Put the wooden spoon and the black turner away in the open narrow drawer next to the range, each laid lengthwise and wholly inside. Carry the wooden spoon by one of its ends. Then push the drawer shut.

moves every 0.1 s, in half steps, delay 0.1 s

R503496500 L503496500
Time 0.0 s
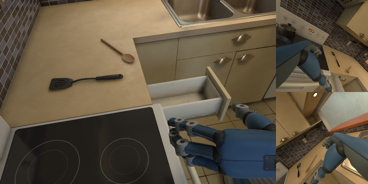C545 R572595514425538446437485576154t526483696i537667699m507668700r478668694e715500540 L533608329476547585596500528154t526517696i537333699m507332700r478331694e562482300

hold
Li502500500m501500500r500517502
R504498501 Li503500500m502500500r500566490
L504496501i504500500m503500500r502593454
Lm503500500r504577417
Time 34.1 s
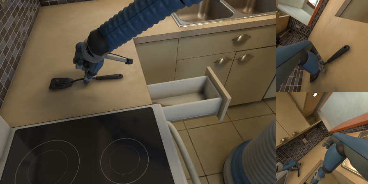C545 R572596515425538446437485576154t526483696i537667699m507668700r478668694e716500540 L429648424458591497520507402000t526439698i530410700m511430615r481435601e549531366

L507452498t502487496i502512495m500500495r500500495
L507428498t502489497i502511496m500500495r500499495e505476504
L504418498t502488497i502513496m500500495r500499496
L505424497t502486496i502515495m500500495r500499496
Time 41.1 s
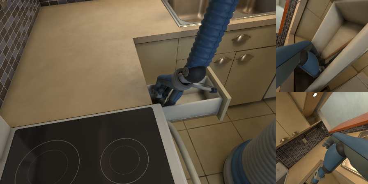C545 R573596515425538446437485576154t526483696i537667699m507668700r478668694e715500540 L513692413460589480510483402004t526446698i529403700m511429614r482435605e574523401

Lm499500504
Li499500500
Lm500500503
hold
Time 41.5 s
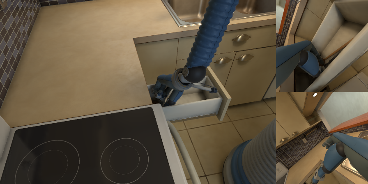C545 R573596515425538446437485576154t526483696i537667699m507668700r478668694e715500540 L513692413460589480510483402004t526446698i529403700m510430618r482435606e574523401

hold
Li500501500
L500498497
L497500498
hold
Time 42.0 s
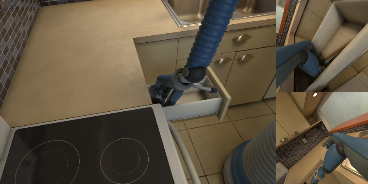C545 R573596515425538446437485576154t526483696i537667699m507668700r478668694e715500540 L513692413460589480510483402003t526446698i529404700m511430619r482435606e574523401

hold
hold
hold
L501480498
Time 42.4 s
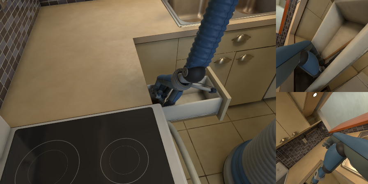C545 R573596515425538446437485576154t526483696i537667699m507668700r478668694e715500540 L513692413460589480510483402003t526446698i529404700m511430619r482435606e574523400

L501458498
L501432498
L502416497
L505402497503500500500
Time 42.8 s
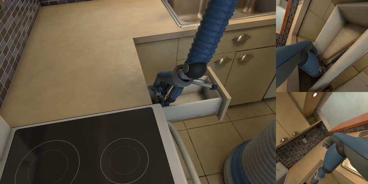C545 R573596515425538446437485576154t526483696i537667699m507668700r478668694e715500540 L513684413459589480510483402003t526446698i529404700m511430620r482435606e575516400

L505390497507500501500i500501500
L507374495513500500500
L511368496516500500500t500496500i500504500e511394447
L528378504514500501500t500495500i501505500e524404460
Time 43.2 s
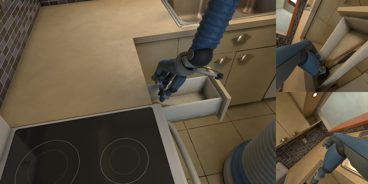C545 R573596515425538446437485576154t526483696i537667699m507668700r478668694e715500540 L514665413458589486510489401002t527445698i529405700m511430620r482435606e578499394

L549402515510502503500t500495500e543424491
L581442533502506504500t500496500i501505500e558452520
L605474547497510508500t500496500i500504500e563472537
L625498557490512510500t500496500i500505500e560484540
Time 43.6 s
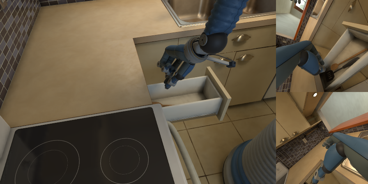C545 R573596515425538446437485576154t526483696i537667699m507668700r478668694e715500540 L526653418454588490507493401000t527438698i530412700m511430620r482435606e587488395

L633506561489512511500t500496500i501504500e558490540
L636508560489512511500t500498499i501503499e554492538
L637508559490514510500t500492497i501509497m500500496r500500497e551496535
L634508559490514510500t500491497i501509497m500501495r500500495e548500533
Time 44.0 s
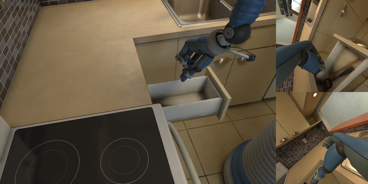C545 R573596515425538446437485576154t526483696i537667699m507668700r478668694e715500540 L545654427448584488503487401000t527436698i531415700m511430619r482435605e599486402

L634508559490514510500t500497499i500503499m500501495r500500495e547504531
L633508561491514508500m500500495r500500495e543506529
L634508559491514508500i500502499m500500495r500499496e541510529
L633506561493514509500m500500496e539514528
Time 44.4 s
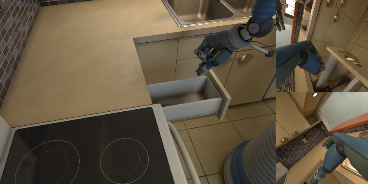C545 R573596515425538446437485576154t526483696i537667699m507668700r478668694e715500540 L568656438441579487496481402000t526436698i530414700m511430611r482435598e609486408

L634510559491514511500t500498499m500500498r500499499e521520524
L628520557493514509500e497538523
L616538553491512508500e466562521
L580566537493510505500e419598515
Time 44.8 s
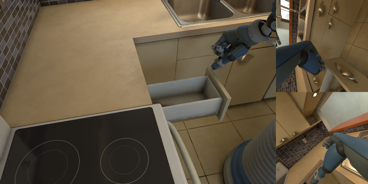C545 R573595515425538446437485576154t526483696i537667699m507668700r478668694e715500540 L588659448434574486492475404000t526437697i530414700m511430609r482434597e613490413

L542590521e376630502
L502596504e352638481
L474586495e348630460
L456558488e364596444
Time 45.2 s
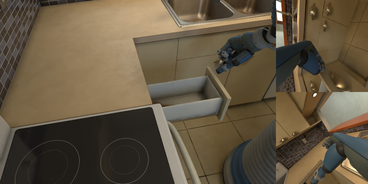C545 R572596515425539446437485576154t526483696i537667699m507668700r478668694e714500539 L589674450433573486490473404000t526437697i530414700m511430609r482434598e595510413

L444528484e393556442
L431508484
L418500484i501502500
L395500481t500493498i502508498m500500501
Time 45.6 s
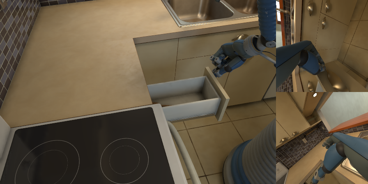C545 R573595515425538446437485576154t526483696i537667699m507668700r478668694e715500540 L579676448434574487489473404000t527436697i531414700m511430609r482434598e581516405

L378498478t501487495i503514495m500499499r500499498
L366498476t501485495i503516494m500499496r500499496
L362496475t500491497i501509497m500500495r500499496e450486441
L362496475t499499499i500501499m500500495r500499496
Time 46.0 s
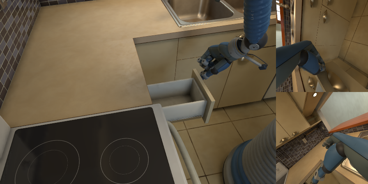C545 R572596515425538446437485576154t526483696i537667699m507668700r478668694e715500540 L559677445434574487489474404000t528435697i532415700m511429605r481433593e573514397

L363496474t498501500i499499500m500499496r500499497
L363496474m500499500r500499500
L361496473t499498499i501503499m500500504r500501504
L361496473t500492497i502510497r500501504e449512435
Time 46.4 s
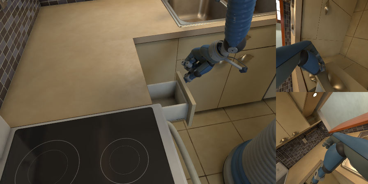C545 R573596515425538446437485576154t526483696i537667699m507668700r478668694e715500540 L541677442434574487489473404000t528436696i531413700m511429605r481432593e566513387

L363496474t500487495i502515495m500500501r500500501
L363496474i502514495m500500497r500499497
L364494475t499494497i501507497m500500495r500499496
L372494476t499501500i500499500m500499496r500499496
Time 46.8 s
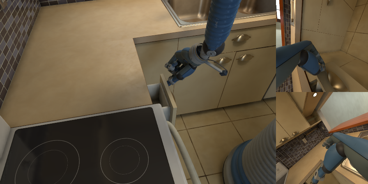C545 R573596515425538446437485576154t526483696i537667699m507668700r478668694e715500540 L517677439435574487489473404000t528435696i532415700m511429603r481432592e559514378

L386494477t498504500i499497501
L406494480m500500502r500501502
L428494482t498508501i500498501m500502518r500504516
L443494486t498508502i500499501
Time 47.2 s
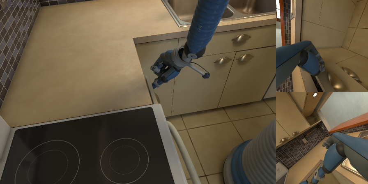C545 R573596515425538446437485576154t526483696i537667699m507668700r478668694e715500540 L503677437435575487489474404000t528438695i531411701m511430613r482435600e555516371

L451494487i499500500
L456496488i499502500
L460496489t499503501i500502499
L473498492t499503501i500502500
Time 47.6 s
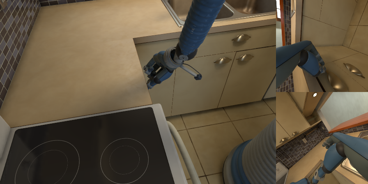C545 R573596515425538446437485576154t526483696i537667699m507668700r478668694e715500540 L497677435435575487489474404000t528441697i531412701m511430620r481435606e553517369

L482496494t499499499i501508497m500500498r500500499
Lt498493498i502514495m500501495r500500495
Lt497489496i503517493m500501495
Lm500501495r500500495
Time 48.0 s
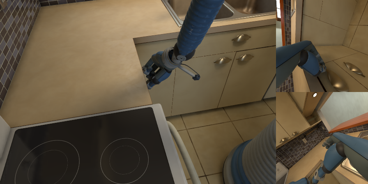C545 R573595515425538446437485576154t526483696i537667699m507668700r478668694e715500540 L496676435435575487490474404000t531438696i532418699m511431615r481435602e553518368

Li502513495m500500495r500500495
L501494496t496495498i501509497m500500497r500500497e494514495
L521486493t496509500i499492500m500500502r500500502e498500496
L550476488t495524502i496470503m500500507r500500507e504482498
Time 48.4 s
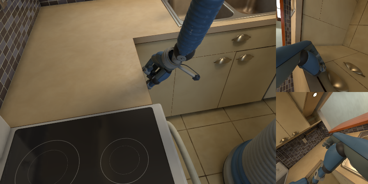C545 R573596515425538446437485576154t526483696i537667699m507668700r478668694e715500540 L496676435434574487490474404000t530439695i532417699m511431612r482435599e553518367

L585466483t496528502i496469501m500499508r500500508e515462510
L610460480t498519501i497479500m500500504
L618458479t500507501i499491499m500499502
L608462478i499496500
